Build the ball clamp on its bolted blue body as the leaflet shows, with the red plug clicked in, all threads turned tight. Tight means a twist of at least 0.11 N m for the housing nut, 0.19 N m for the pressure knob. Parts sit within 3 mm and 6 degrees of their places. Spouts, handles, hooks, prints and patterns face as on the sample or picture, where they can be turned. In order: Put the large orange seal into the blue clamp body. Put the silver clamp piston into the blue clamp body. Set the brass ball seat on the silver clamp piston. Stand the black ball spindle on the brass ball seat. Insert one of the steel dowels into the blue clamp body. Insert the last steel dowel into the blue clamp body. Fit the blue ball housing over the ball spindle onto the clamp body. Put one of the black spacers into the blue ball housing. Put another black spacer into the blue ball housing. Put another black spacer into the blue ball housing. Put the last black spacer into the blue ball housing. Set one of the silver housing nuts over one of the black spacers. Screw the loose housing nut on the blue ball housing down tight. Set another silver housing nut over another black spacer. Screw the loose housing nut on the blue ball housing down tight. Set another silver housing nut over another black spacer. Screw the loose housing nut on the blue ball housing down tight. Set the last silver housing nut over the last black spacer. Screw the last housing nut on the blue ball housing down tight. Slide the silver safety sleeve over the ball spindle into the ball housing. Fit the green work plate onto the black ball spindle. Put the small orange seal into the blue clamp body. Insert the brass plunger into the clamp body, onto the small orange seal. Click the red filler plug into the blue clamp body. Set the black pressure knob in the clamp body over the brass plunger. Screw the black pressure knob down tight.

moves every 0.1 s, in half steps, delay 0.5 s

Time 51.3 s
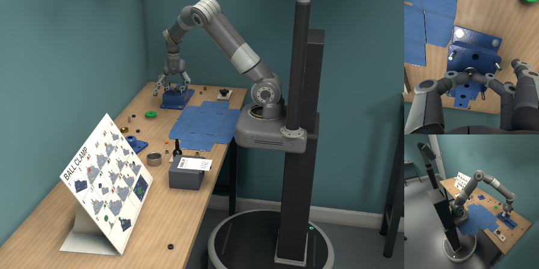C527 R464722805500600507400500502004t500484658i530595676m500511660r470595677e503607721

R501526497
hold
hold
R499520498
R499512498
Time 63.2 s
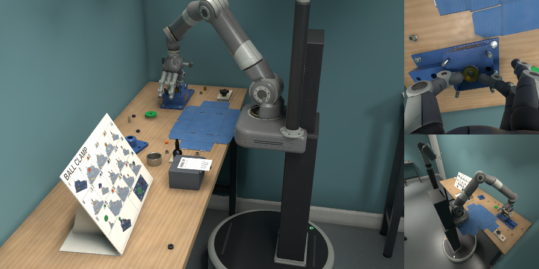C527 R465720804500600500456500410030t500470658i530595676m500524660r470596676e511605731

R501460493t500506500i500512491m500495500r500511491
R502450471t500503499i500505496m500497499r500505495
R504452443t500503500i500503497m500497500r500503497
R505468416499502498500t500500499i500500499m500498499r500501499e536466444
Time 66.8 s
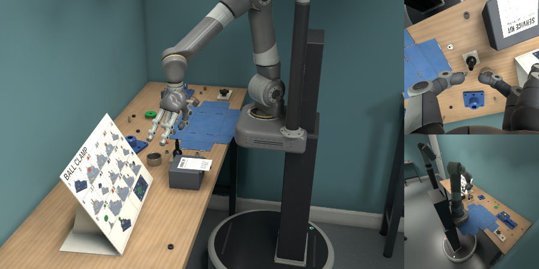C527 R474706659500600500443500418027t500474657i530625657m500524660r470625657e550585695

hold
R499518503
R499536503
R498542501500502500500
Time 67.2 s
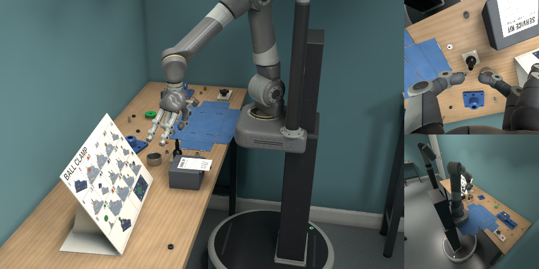C527 R474706659500600500443500418027t500474657i530625657m500524660r470625657e550585695

R500540500
R501534502
R500528500
R500516500
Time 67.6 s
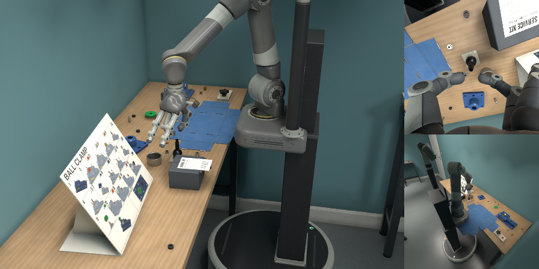C527 R474709659500600500443500418027t500474657i530625657m500524660r470625657e549585694

hold
hold
hold
hold
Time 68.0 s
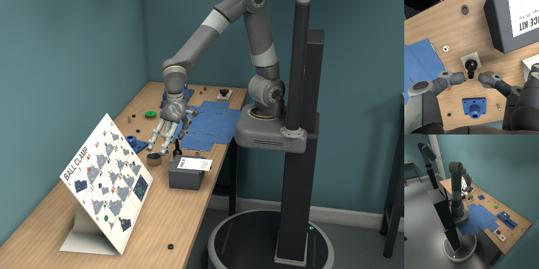C527 R474717659500600500442500418027t500474657i530625657m500524660r470625657e544586692

R500502500t500505500m500495500
hold
Rm500495500
Rt500503500m500495500
Rt500503500m500495500
Rm500495500
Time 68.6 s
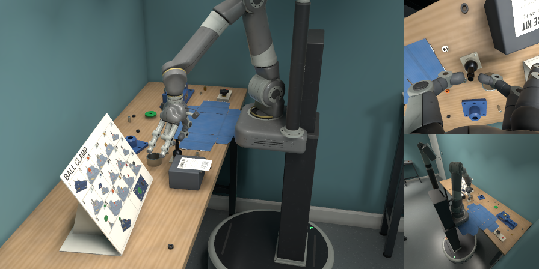C527 R474718659500600500442500418027t500474657i530625657m500524660r470625657e543587691

Rt500504500m500495500
Rt500504500m500495500
Rt500501500m500499500
Rt500503498i500498501m500493496r500497503
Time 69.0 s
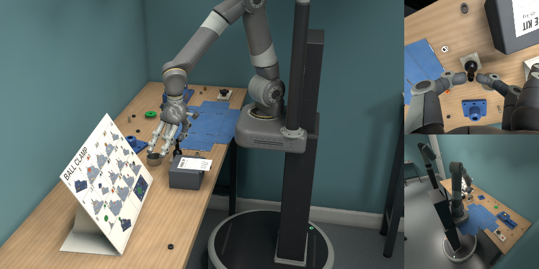C527 R474719659500600500443500418017t500478657i530625657m500518660r470625657e543587691

Rt500507496i500495504m500487492r500494506
Rt500510493i500493506m500482488r500493506
R500498500t500510494i500492506m500482489r500492506
R500482500t500511494i500492506m500481489r500492506
R500464504i500492506r500492506
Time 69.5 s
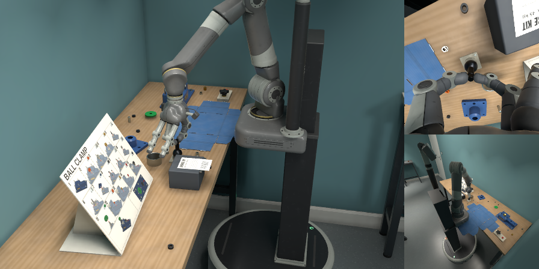C527 R474718659500600500442500418009t500481658i530625657m500514661r470625657e543587691

R498458521i500492505r500492505
R498464543i500492505m500481488r500492505
R495474571i500492505r500492505
R494482593i500492505r500492505
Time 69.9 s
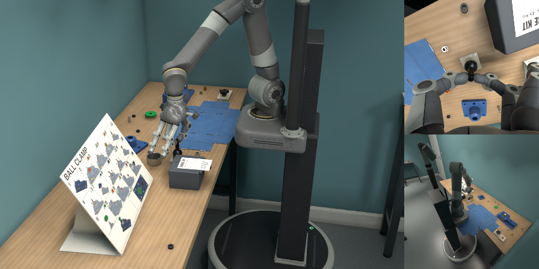C527 R474719659500600500442500418008t500482658i530618662m500513660r470618663e543587691

R493488604i500492505r500492505
R493490609i500493504r500494503
R493488609
R494488606
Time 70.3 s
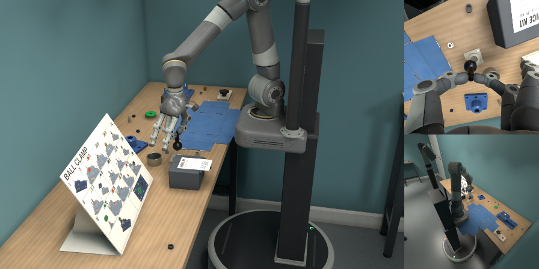C527 R474711664500600500443500418008t500481658i530608669m500513661r470608669e548585695

R494488606i500498500r500498501
R492488607
R492488607502502499500
R492488607i500498501r500498500
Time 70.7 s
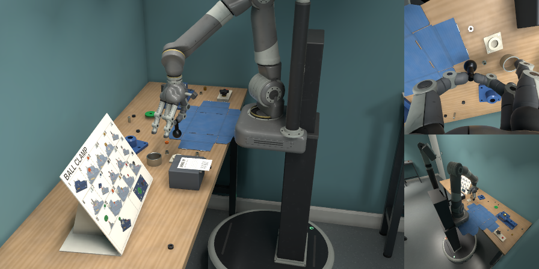C527 R472708685500600499443499418008t500481658i530599675m500513661r470599675e553584700

R492488607
R495490608
R495490608
R492488607e460508505
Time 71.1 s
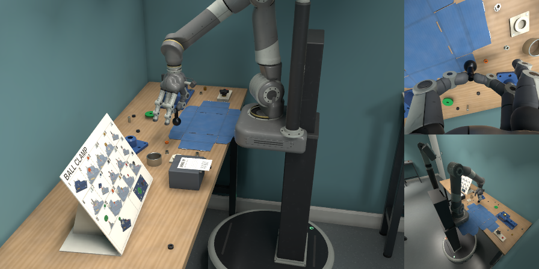C527 R471706709500600499443499418008t500481658i530596676m500513661r470597676e554584703

R492488607
R491488605
R495488608
R495488608501502502500
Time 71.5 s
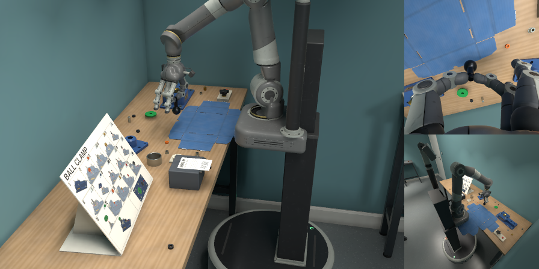C527 R469704733501600499442500419008t500481658i530594676m500513661r470595676e550585705

R492488607
R492488607
R492490607
R493490604
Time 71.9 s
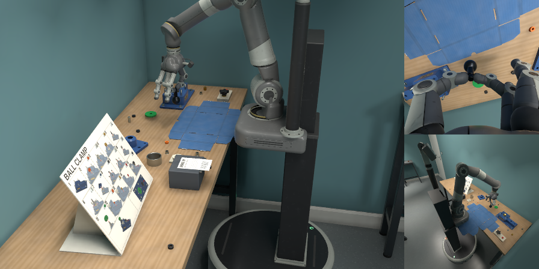C527 R468701757501600499442500419008t500481658i530594677m500513661r470595676e540587707

R496490597
R496496581e460530538
R497510550
R498520519
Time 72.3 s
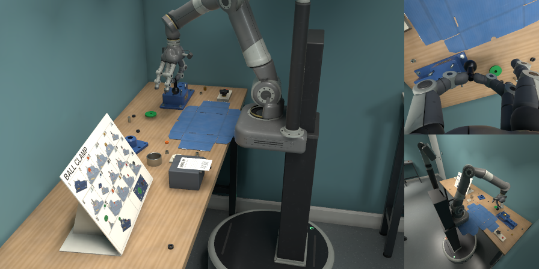C527 R466699780500600499441499419008t500481658i530594677m500513661r470595676e528592714

R502514504
hold
hold
R499498498
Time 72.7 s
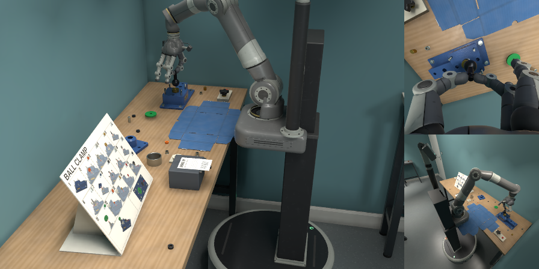C527 R465698802500600499441499419008t500481658i530594677m500513661r470595676e518599724

hold
R500498500
hold
hold
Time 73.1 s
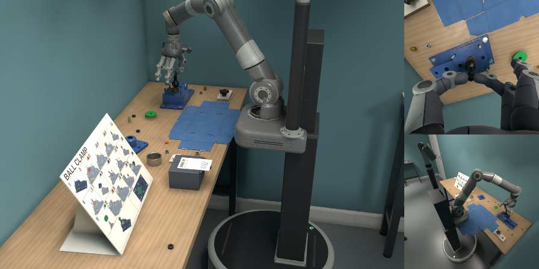C527 R465701804500600499441499419008t500481658i530594677m500513661r470595676e516600726

R500502500
R500508500
R500510500
R500510500
R501512497
R501514497
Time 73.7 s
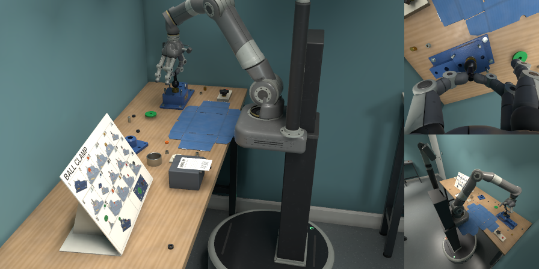C527 R465701804500600500441500419008t500481658i530594677m500513661r470595676e516600726

R500508500
hold
R500506500
hold
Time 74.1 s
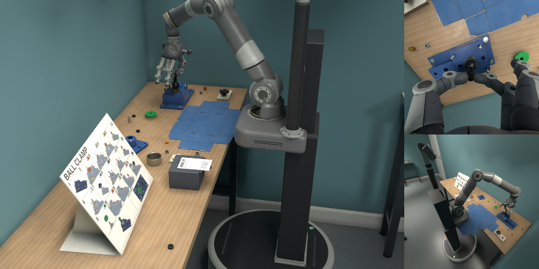C527 R465703804500600500441500419008t500481658i530594677m500513661r470595676e515601726

hold
Rt500506497m500490494
Rt500500501m500499500
R502504499t500498500m500501500
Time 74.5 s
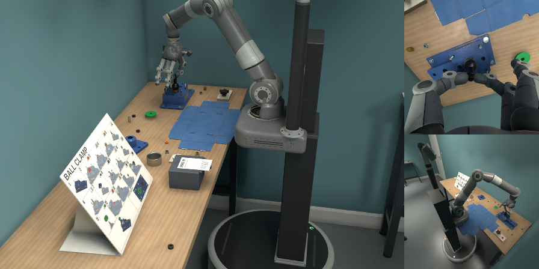C527 R465705804500600500441500419008t500481658i530594677m500513660r470595676e515601727

Rt500497500m500503500
Rt500495500m500504500
Rt500493500i500509496m500509500r500509496
Rt500497500i500519490m500507500r500516491
R500500500i500523486r500517491
Ri500520486m500501500r500516490
Rr500513491
R500496500i500508493r500511491
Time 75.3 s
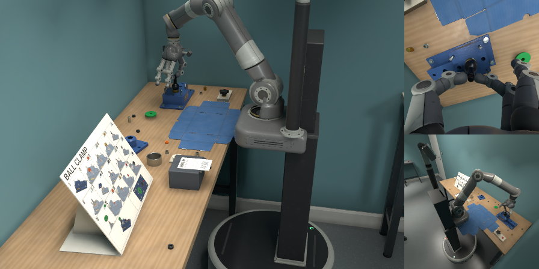C527 R465705804500600500441500419013t500479658i530594677m500515660r470595676e515601727

R500482500i500505496r500508493
R498466496t500499500m500501500
R484462481r500503498
R465470463500498500500
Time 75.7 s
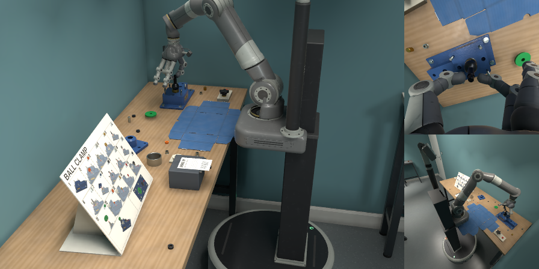C527 R465705804500600500441500419023t500476658i530616664m500522660r470612667e515601727

R448492445502494499500
R439512431499492498500
R437520426499492498500
R435522426500492500500
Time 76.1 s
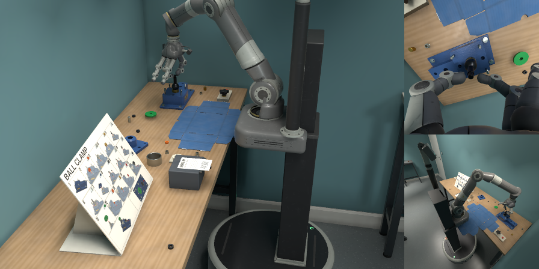C527 R465702804500600500441500419023t500476658i530625657m500522660r470623658e516600726

R434522425500492500500e473510471
R435522426500494500500e471512470
R435522426501494502500e475514474
R435520426499492503500e474516477
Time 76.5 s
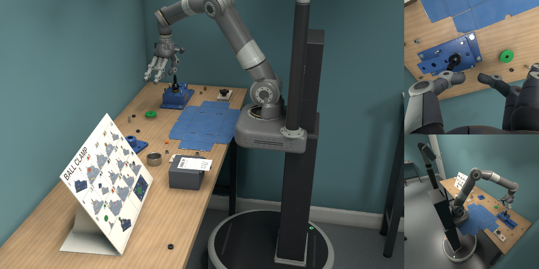C527 R455699792500600500444500417024t500475658i530625657m500523660r470625657e515599721

R435518426498492501500
R435522426500492500500
R434522429501492502500
R439524431501492502500
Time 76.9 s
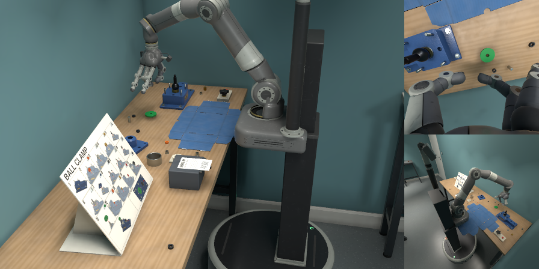C527 R440704776501600500449501414024t500475658i530625657m500523660r470625657e510601715

R452532445498494501500
R467540462498496501500
R483538482
R495530494
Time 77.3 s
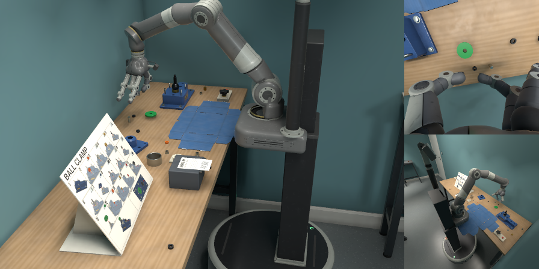C527 R426709760501600500454500411024t500475658i530625657m500523660r470625657e503606710

R500516500
hold
R500500500
hold
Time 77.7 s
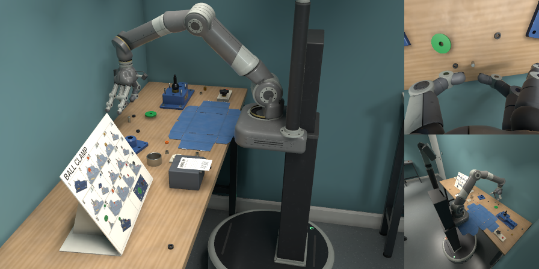C527 R415716748501600500458500409024t500475658i530625657m500523660r470625657e497611706

hold
hold
R501516502503500505500
R499536503504500509500
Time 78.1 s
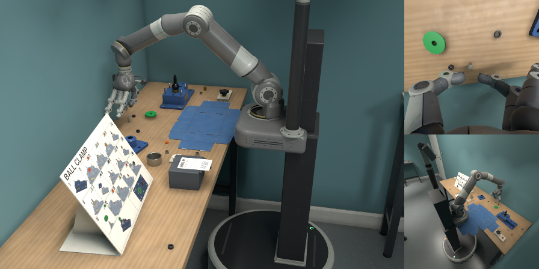C527 R414720747500600500458500409024t500475658i530625657m500523660r470625657e495612706

R501542502504500509500e498502490
R501540502503500507500
R500534500
R500526500
R500516500
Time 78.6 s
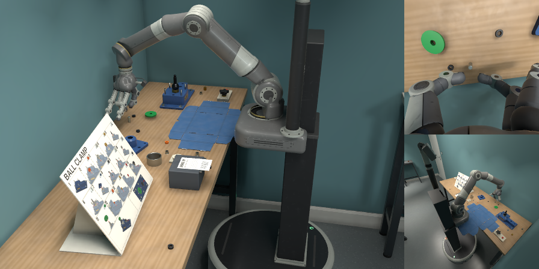C527 R414723747498600501458500409024t500475658i530625657m500523660r470625657e496612706

hold
hold
hold
hold
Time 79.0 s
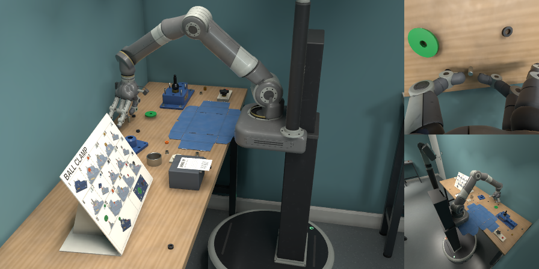C527 R414731747494600503458500409024t500475658i530625657m500523660r470625657e495613705

R500500500t500506500m500495500
R500502500
Rm500495500
Rt500504500m500495500
Rt500503500m500495500
Rt500503500m500495500
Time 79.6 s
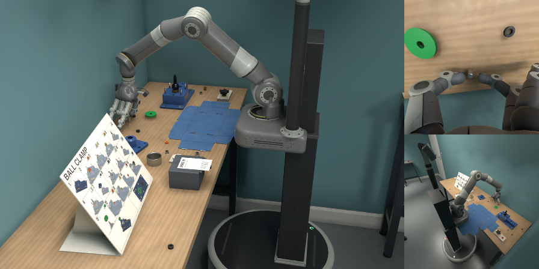C527 R414732747494600503458500409024t500475658i530625657m500523660r470625657e494614705

Rt500504500m500494500
Rt500504500m500495500
Rt500501500m500494500
Rt500502498i500499501m500495497r500499501
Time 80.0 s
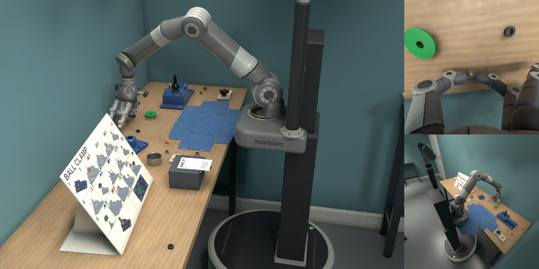C527 R414732747494600503458500409012t500481658i530625657m500517660r470625657e494614705

Ri500497502m500495496r500497502
Rt500505497i500497503m500494496r500496503
Ri500497503r500497503
Rt500506498i500494504m500493497r500494505
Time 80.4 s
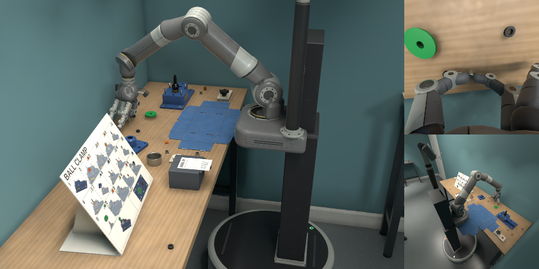C527 R414732747494600503458500409005t500484659i530625657m500512661r470625657e494614705

R503492503500502500500t500506497i500496503m500492496r500493505
R511476504500508500500m500491495r500495504
R527466512500522500500t500506496m500490494r500496503
R550470523502542499500t500507496i500504497m500489494r500496503
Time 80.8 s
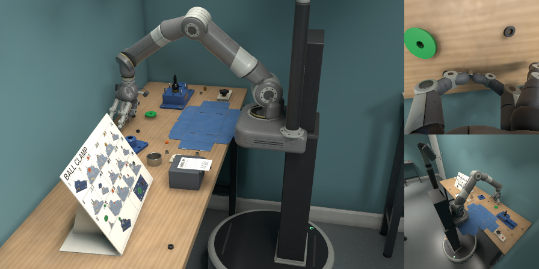C527 R414732747494600503458500409004t500483658i530622659m500511660r470621660e494614705

R567476531502556499500
R572480533502560499500t500508496i500503498m500488493
R571482535501562497500t500508495i500501499m500487492r500497502e525480482
R568482537499562498500e518486483
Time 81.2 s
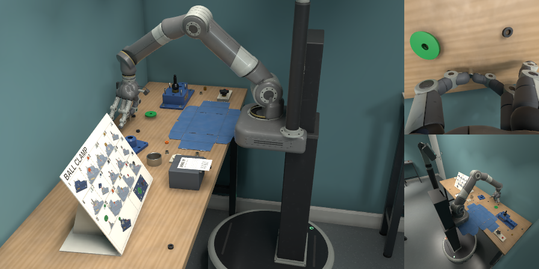C527 R416729748494600503454500411004t500484658i530613666m500511661r470615664e495613705

R563480541499560498500t500509495i500499500m500485492r500496502
R561480547501560497500t500510494i500497502m500485491
R556482549500560496500i500495503m500484491r500497502
R549482554500560496500i500493505m500483490r500497502
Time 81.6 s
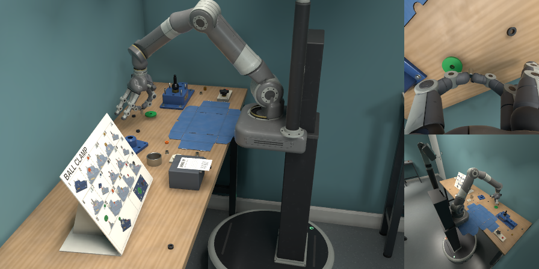C527 R430724755496600506422501438004t500484659i530616665m500511661r470612667e502606702

R545482563501560497500t500511493i500494504m500483489
R542482567501560497500t500512493i500494504m500482489r500497502
R538482568499560498500e476518515
R533482571499560498500t500513492i500497502m500481487r500497502
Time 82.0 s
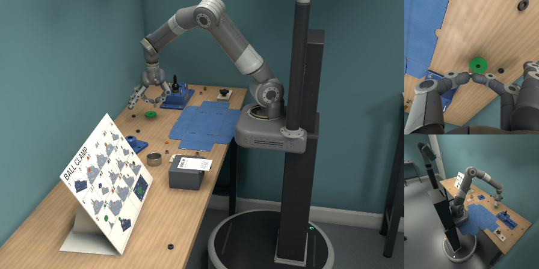C527 R444720764500600507402501481004t500484659i530614666m500511661r470607670e507603700

R533482571499558498500
R532484569499556498500i500498501m500479486r500497501
R524496553500544500500
R513516527500522500500t500514491i500498501m500478486r500498501
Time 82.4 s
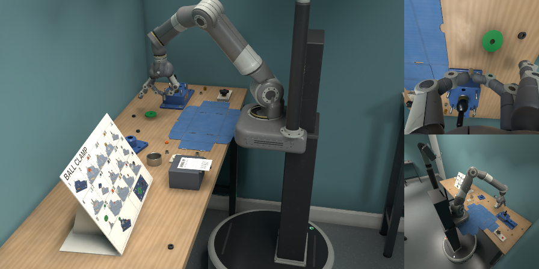C527 R454716778505600506404503527004t500484659i530607671m500511661r470605672e505604702

R503520507502506499500t500515490i500497501m500478485r500497501
R501512502i500496502m500477484r500496502
hold
Ri500495502m500476484r500497501
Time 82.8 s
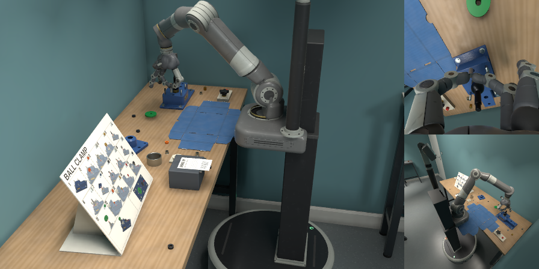C527 R461712793508600502424504565004t500484659i530604672m500511661r470601673e499609708

hold
hold
R499504498i500498501r500499501
R499508498
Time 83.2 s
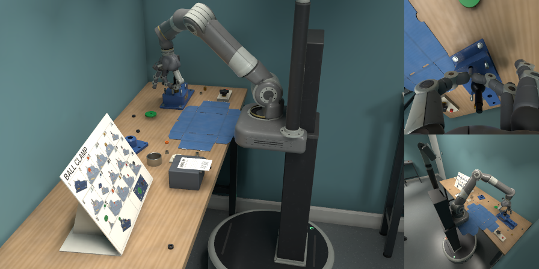C527 R462715795508600502428504570004t500484659i530600674m500511661r470598675e497611710

R499510498
R501508502
R503506503
R503506503
R501512502
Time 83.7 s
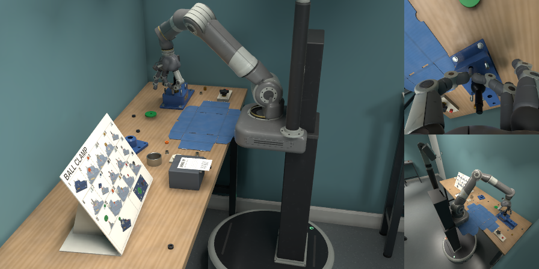C527 R462716795508600502428504570003t500484659i530595676m500511661r470595676e497611710

R498518501
hold
hold
hold
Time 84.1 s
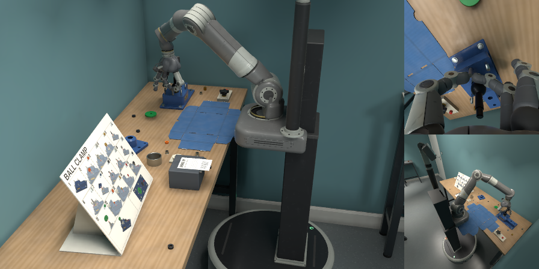C527 R462717795508600502428504570004t500484659i530595676m500511661r470595676e496612710

R500520500t500520487m500471479
R500528500t500521486m500470477
R500536500m500469477e485516500
R498540501e483518501
R498542501e484518503
R498540501
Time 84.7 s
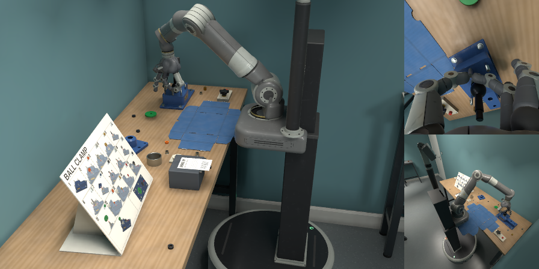C527 R462718795508600503428504570004t500484659i530595676m500511661r470595676e496612711

R498536501
hold
hold
R497524499
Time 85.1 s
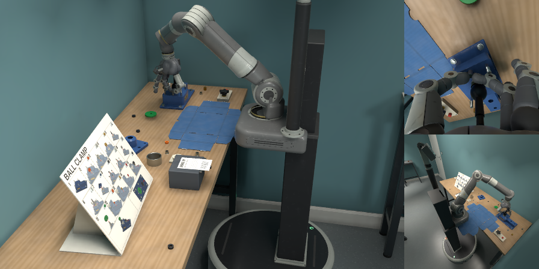C527 R462721795508600503428504570004t500483658i530595676m500511660r470595676e494614711

R497516499
R497508499
R498502501t500517491m500476485
R498500501t500506497m500491495
R498500501t500499499m500500499
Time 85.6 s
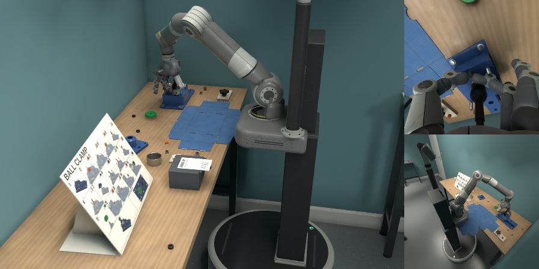C527 R462722795507600503428503570005t500482657i530595676m500511659r470595676e494614711

R500492500497500503500t500497499m500502499
R502484499494500505500t500496499m500504499
R504480500494500507500t500496499m500504500
R502482499494500507500t500506500i500530481m500497501r500530480
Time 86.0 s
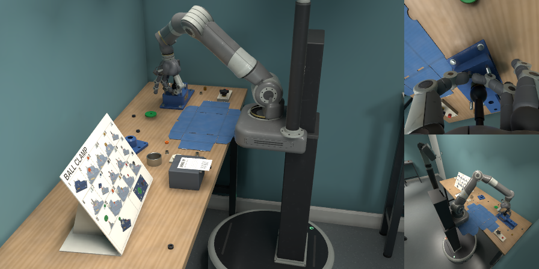C527 R462721795508600502428504570004t500483658i530595676m500510660r470595676e494614711

R501488497t500507500m500496501
R500494500
Rt500505500m500496500
R500502500t500504500
